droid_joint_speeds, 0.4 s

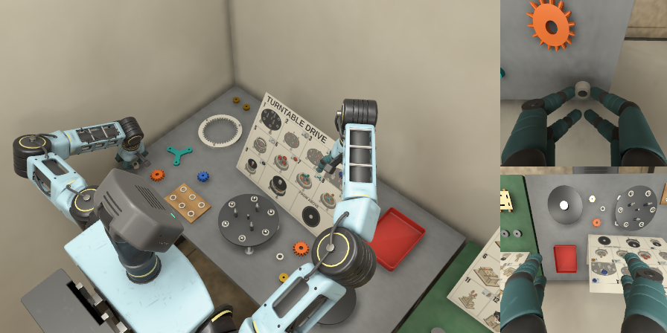R joints 123 16 -111 57 -57 98 128, 554 -118 379, 0 0 -100, 0 100 0, 112, tips 19 -66 131, 19 66 131, -19 66 131, -19 -66 131. L joints 92 98 -117 102 63 -68 14, 334 591 48, 0 34 -94, -100 0 0, 17, tips 18 15 131, 19 -18 131, -19 -10 129, -19 8 129. Torso joints 672. Base. Camera -69 -455 1310, 42 45 -79, 70 -71 -4

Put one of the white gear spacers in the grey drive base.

[0.00, 0.00, 0.00, 0.00, 0.00, 0.00, 0.00, 0.00, 0.000, 0.000, 0.000, 0.000, 0.000, 0.000, 0.000, 0.000, 0.000, 0.000, 0.000, 0.000, -0.05, -0.07, 0.10, 0.47, -0.15, -0.17, 0.12, 0.99, 0.000, 0.000, 0.000, 0.000, -0.005, 0.002, 0.000, -0.003, 0.000, 0.000, 0.000, 0.000, 0.000, 0.000, 0.000, 0.000]
